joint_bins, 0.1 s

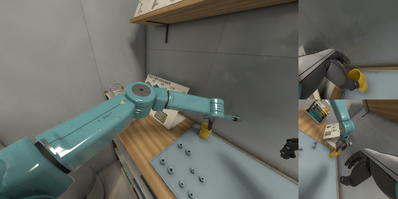R joints 121 69 -96 129 69 -48 28, 520 -197 232, 34 4 -94, 71 64 28, 36, tips 15 21 124, 24 72 125, 6 72 126. L joints 109 3 -109 61 57 -60 95, 721 12 123, 21 -15 -97, -94 -31 -15, 63, tips 15 -8 125, 24 -85 125, 6 -86 126. Torso joints 207. Base. Head 34 29. Camera 187 50 506, 73 48 -49, 55 -83 0

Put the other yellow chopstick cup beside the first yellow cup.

128 128 128 128 128 128 128 94 128 128 128 128 128 128 128 128 128 128 128 123 129 128 131 133 169 128 128 128 128 128 128 128 128 128 128 128 128 128 128 128
